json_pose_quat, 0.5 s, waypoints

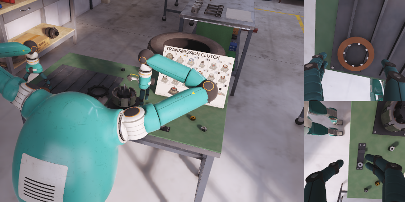R 350 -183 170, 1 0 -100, 99 13 1, 52, tips 0 -35 145, 12 34 146, -12 35 147. L 409 465 59, 1 -1 -100, 20 -98 1, 126, tips 0 75 145, 12 -74 146, -12 -74 146. Base. Camera -718 -490 945, 80 20 -57, 29 -95 8
{"right": {"position": [0.350, -0.183, 0.170], "rotation": [0.003, 0.658, 0.753, 0.003], "gripper": 0.052, "thumb": [0.000, -0.035, 0.145], "index": [0.012, 0.034, 0.146], "middle": [-0.012, 0.035, 0.147]}, "left": {"position": [0.409, 0.465, 0.059], "rotation": [0.004, 0.995, 0.102, 0.003], "gripper": 0.126, "thumb": [0.000, 0.075, 0.145], "index": [0.012, -0.074, 0.146], "middle": [-0.012, -0.074, 0.146]}, "base": [0.000, 0.000, 0.000]}

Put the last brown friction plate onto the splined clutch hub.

{"right": {"index": [0.012, 0.035, 0.146]}, "left": {"position": [0.406, 0.461, 0.020], "rotation": [-0.001, 0.983, -0.181, 0.005]}}
